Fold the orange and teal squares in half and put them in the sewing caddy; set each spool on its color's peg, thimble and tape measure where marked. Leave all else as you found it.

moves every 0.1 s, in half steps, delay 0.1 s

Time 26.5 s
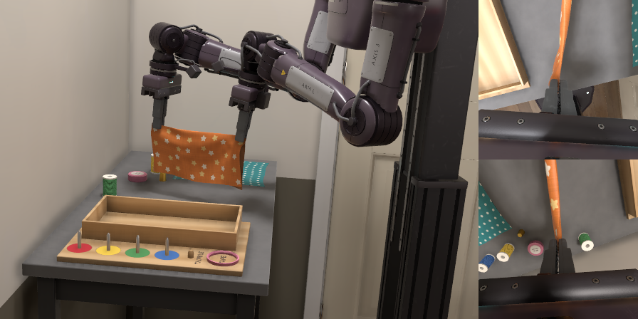C514 R454585643493600502461499408002e545553649 L505585621486599504539502592002e565555550

B513499572
B512499568
B511499562
B509499553
B508499542
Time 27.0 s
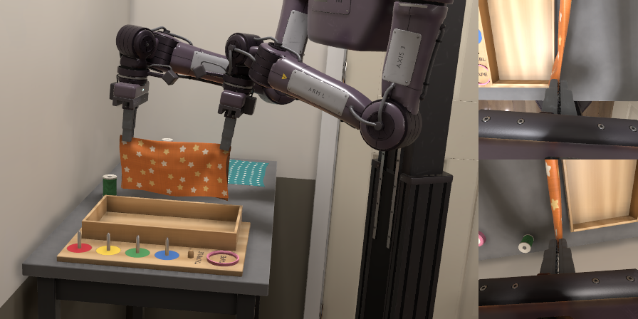C514 R442585608493600500486499401002e528553637 L497585599486599500515502599002e573555546

B505499530
B503499518
hold
hold
hold
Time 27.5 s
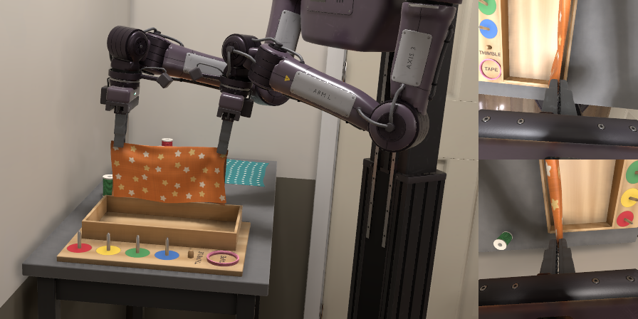C514 R441585597493600499493499400002e523553631 L496585593485599499507502600002e577555545

hold
hold
hold
hold
hold
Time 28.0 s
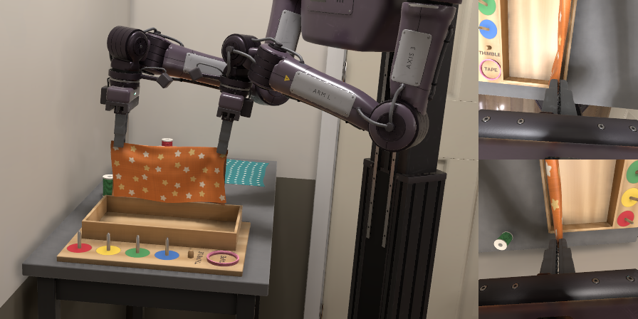C514 R441585597493600499493499400002e522553631 L496585593485599499507502600002e577555545

hold
hold
hold
hold
hold
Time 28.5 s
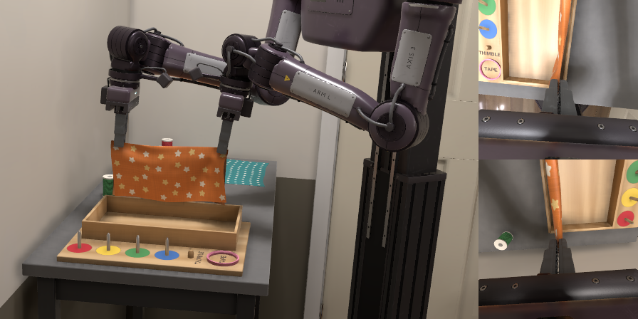C514 R441585597493600499493499400002e523553631 L496585593485599499507502600002e577555545

hold
hold
R506518501 L506518499
R508536501500502500500 L508538499500502500500
R508544501 L508548497500502498500
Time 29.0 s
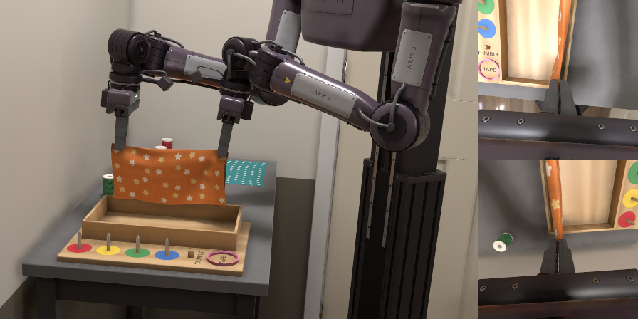C514 R441588597493600499493499400002e523553632 L496588593486599499507502600002e577555545

R506544497500502502500 L505546493499502494500
R503544488 L505544486501502490500
R500540478 L502540478503500490500
R499536466502500500500 L499538468503500494500
R500534460504500500500 L498536460504500500500
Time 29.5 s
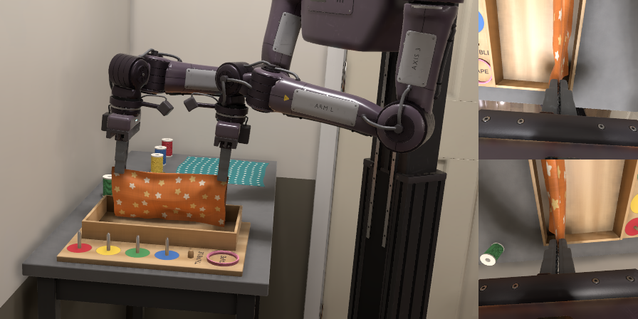C514 R442600594493600500492499400002e522554638 L497600589493600500508500600002e580555546

R498534458506500499500 L500536458506500499500
R500534458 L500534458506500499500
R498534458504500500500 L498534458504500502500
R498534460506500501500 L498536458504500502500
R498534460506500501500 L498536460504500504500
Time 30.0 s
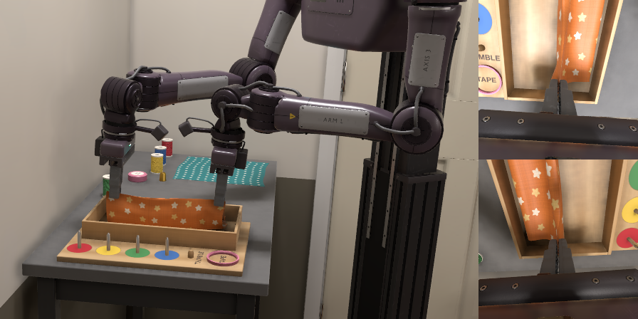C514 R441611582494600505491505400002e512551638 L496610577493600505509495600002e586556547

R500534460504500500500 L499536462505500506500
R500534460506502499500 L500536460503500506500
R498534460506500499500 L498534460503500506500
R499530464504500500500 L499530466505500506500
R500522474504500500500 L500524474
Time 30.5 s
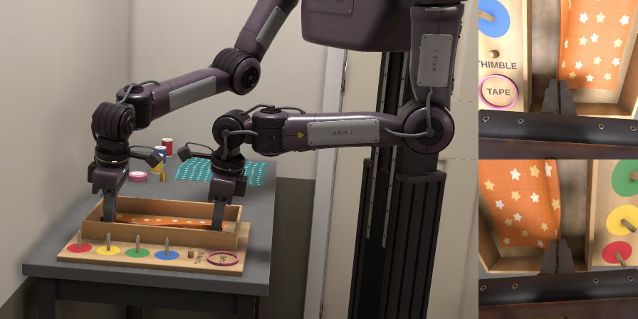C514 R440621571494599511491511401002e502546630 L495621566489599509509492599002e589555548

R501510486 L501512486
L502502496500500502500
R502498502
hold
hold
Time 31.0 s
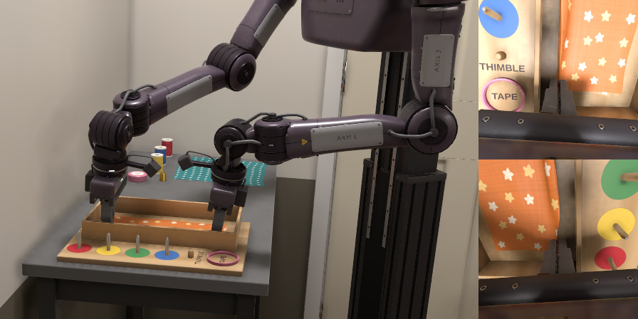C514 R440623568494599513491512401002e500543626 L495623564487599510510491599002e591555548

hold
L500500500
R502500502 L500500502
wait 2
R502498502
hold
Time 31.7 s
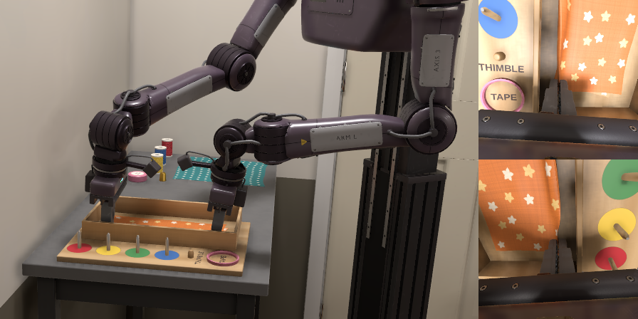C514 R440623568494599513491512401002e500543626 L494623564487599510510491599002e590555548

R502498504500500500517 L502500502500500500517
R503498506 L502500504
R503498506 L503500506
hold
R502498502
hold
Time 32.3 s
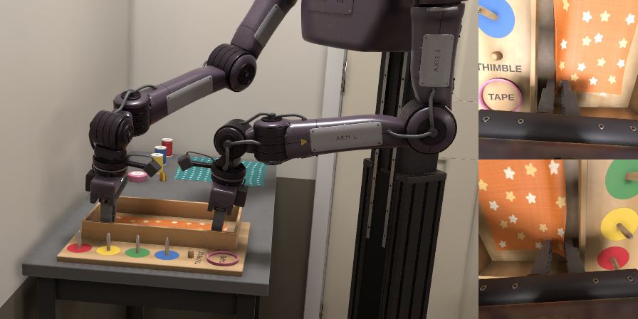C514 R440623569495599513491512401019e500543627 L495623565487599510510491599017e590555548

R502486500 L500484500
R502462500 L500462500
R502438504494500501500 L502440504494500501500
R505422512484500501500 L503422512484498501500
R510424525478514504521 L504424498478512502521
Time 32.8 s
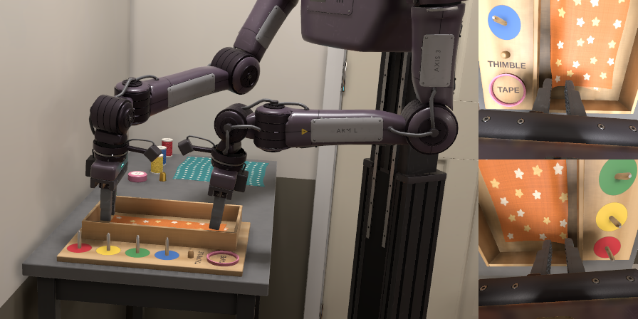C514 R440614570494599509491508401019e502545629 L494614565487599507509494599019e591555548

R520444540480538504500 L503444464478538498500
R532468547484562501500 L494468432484560495500
R544486544486576501500 L484488413489574493500
R556498539490582501500 L478498410491582491500
R565500534492582499500 L468500415493584491500
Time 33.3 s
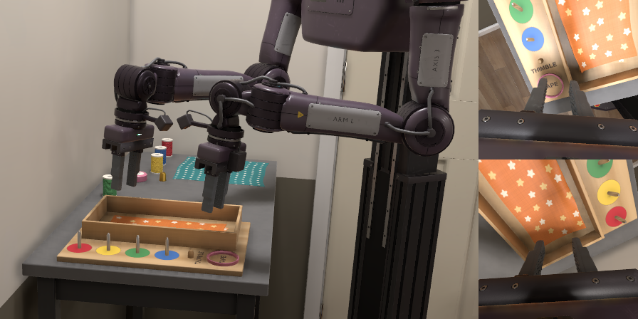C514 R448603580491600496445492417040e520553637 L492603550489599497555508583039e588556544

R575500525492582499500 L457498424495582492500
R581500513490582499500 L450498434495582492500
R587500502490582499500 L445498445495584492500
R590500492490582497500 L442498455497584494500
R589500482490580497500 L441498469497580494500
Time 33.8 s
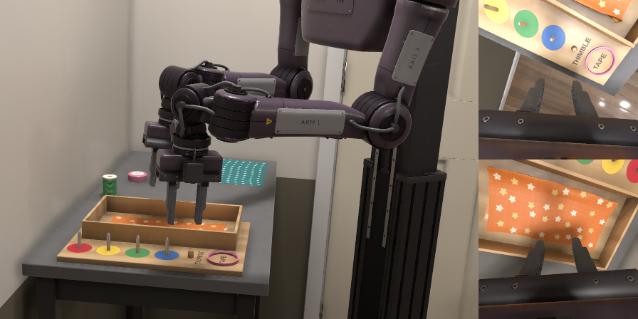C514 R469603584488599495403488481040e536556652 L479603532496600499598504518040e568554546

R584500472490576497500 L446498481499574494500
R570500472490564499500 L457498490500562496500
R550498477492546499500 L469498495500544498500
R529498485496526498500 L484498497500526500500
R513498493
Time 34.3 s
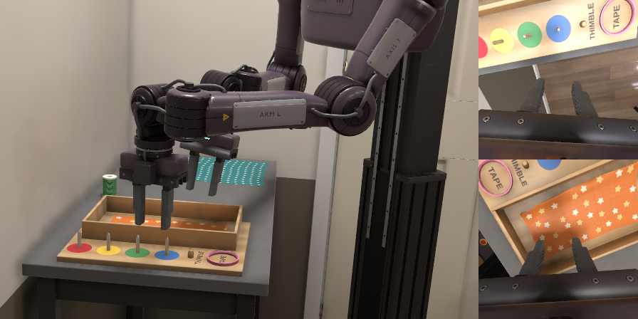C514 R487603578487599493408490539040e534554662 L466604528500600500593500462040e550546538

hold
L502498502500500500500
L502498502
hold
hold
hold
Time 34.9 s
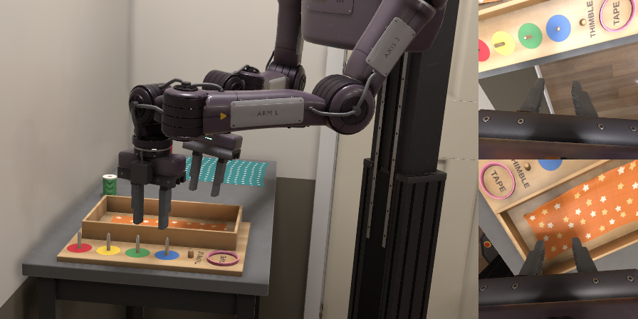C514 R488603577487599493409491540040e534554662 L466603528500600500592500460040e548546537

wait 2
B500500498
B500499493
R502500502 B500498485
B500496476
L502498504 B500495468
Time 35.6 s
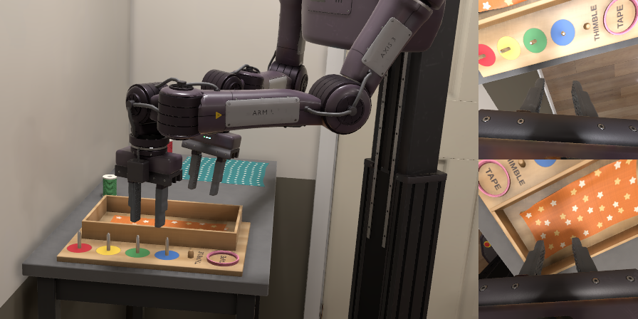C514 R487603580487599494410491543040e535554663 L463603532500600500590500457040e547546538

B500494460
B500494453
B500493447
B500492442
B500491436
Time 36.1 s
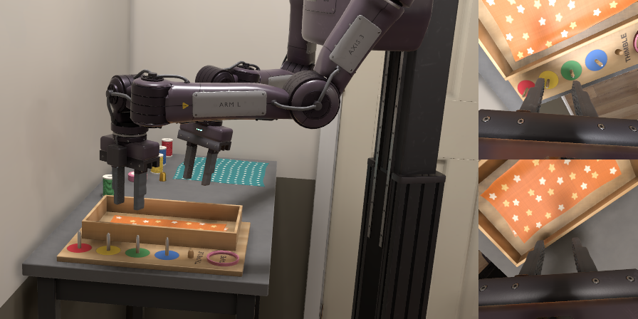C514 R482603600486599496419491558040e544554672 L451603556500600500582500442040e535546547

B500490431
B500490427
B500489424
B500489421
B500489420
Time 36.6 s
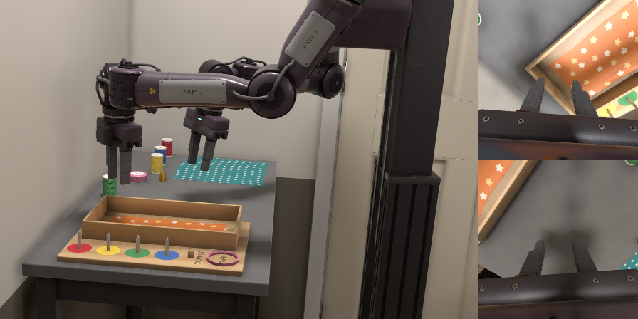C514 R483603631485599500438491578040e561554683 L441603597500600500563500422040e520546565

B500489419
B500488419
B500488419
B500489420
B500490423
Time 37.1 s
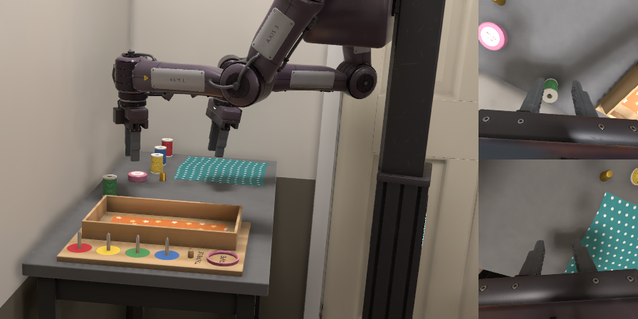C514 R493603664486599505465491593040e584554690 L443603645500600500536500407040e508546590

B500490426
B500490431
B500491436
B500492440
B500492446
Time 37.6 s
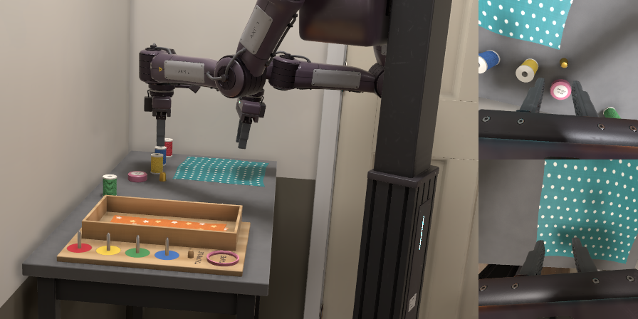C514 R510603689488599508491491599040e605554690 L456603684500600500509500400040e505546614

B500493453
B500494460
B500496467
B501497475
B501498483
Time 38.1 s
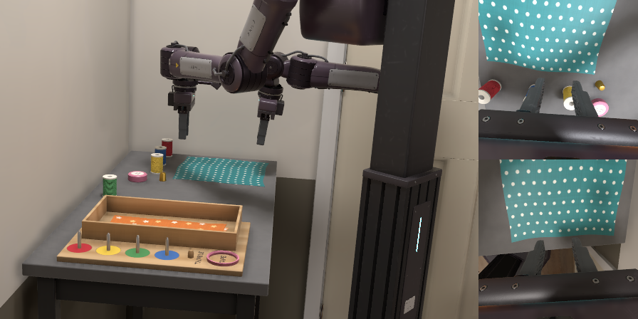C514 R523603701489599510507491599040e618554687 L469603705500600500493500400040e506546629

B500499491
hold
hold
hold
hold
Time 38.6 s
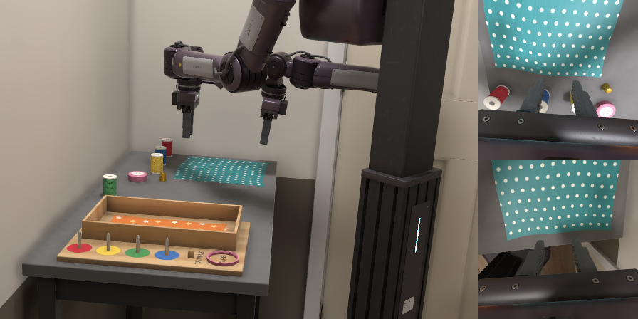C514 R525603703490599510509491599040e620554686 L471603708500600500491500400040e506546632

hold
R499522504497502497500 L499520506
R496548509492502492500 L497546514500502500500
R493570513487504487500 L493570519500504500500
R490582514487504487500 L491580522502504500500
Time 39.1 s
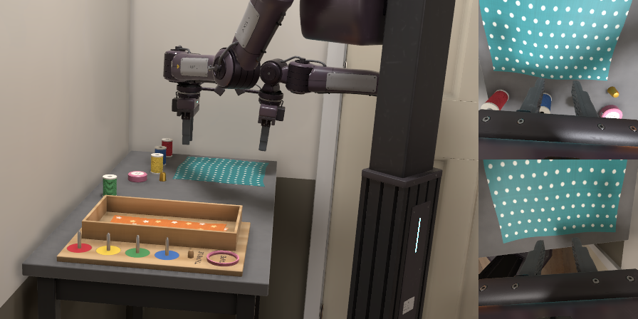C514 R525610705494600506510495599040e617555682 L471610710500600500490500401040e502544632

R494576509492502492500 L492576515
R500560502497500497500 L497560505
R504538499498500500500 L502538500
R504522499 L504520499
R502510499 L502508499
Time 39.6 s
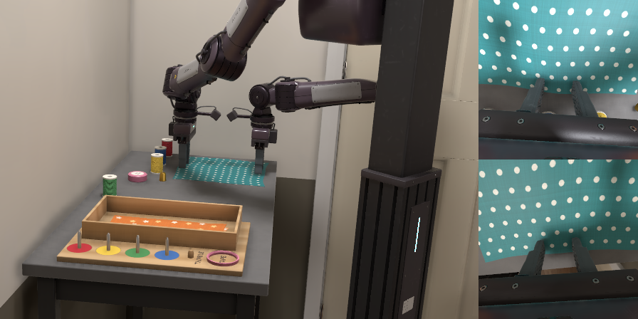C514 R523627706500600499512501599040e607556677 L469627713500600500489500401040e495539636

hold
hold
R500502500500500500490 L502500499500500500490
L502502499
hold
hold
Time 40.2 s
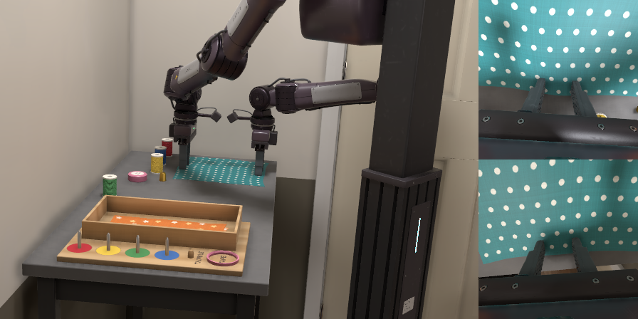C514 R523628706500600500512500599040e607556676 L469628713500600500489500401031e495539637

R500504498
hold
R502502499500500500492 L502502499500500500492
hold
R502504499500500500497
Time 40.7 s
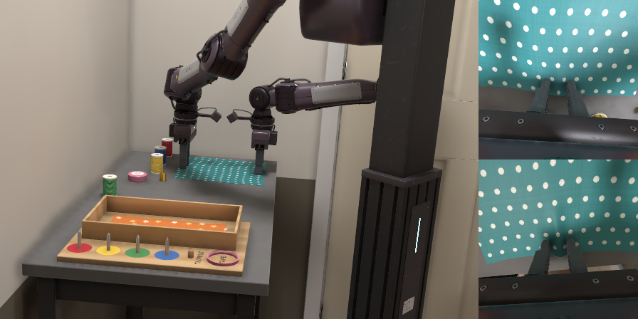C514 R523628706500600500512500599024e607556677 L469628713500600500489500401023e495539637

hold
R502504499500500500492 L500500498500500500490
hold
R502502499 L502502499
hold
R502504500500500500493 L501502496500500500493
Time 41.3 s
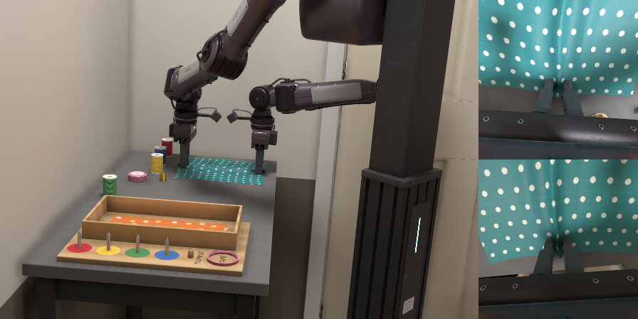C514 R523628706500600500511500599014e607556677 L469628713500600500488500401013e495539637

hold
R502504499 L501504496
L501504496500500500503
hold
R502502499
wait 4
R502500499 L501500494
